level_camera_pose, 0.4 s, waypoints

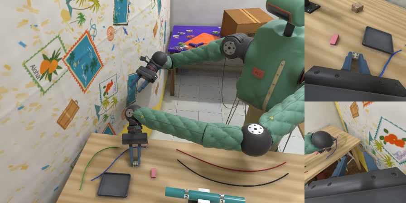R -116 687 944, -63 42 -65, -72 -1 69, 50. L -107 817 579, 1 63 -78, -100 0 -2, 19. Camera 1636, -3 64 77, 100 4 0
R471672486437542435428499569050 L473704395501563422400500498019

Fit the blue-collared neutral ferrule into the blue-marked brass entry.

R470673484439544434428504569036 L474703395495563422400500506000
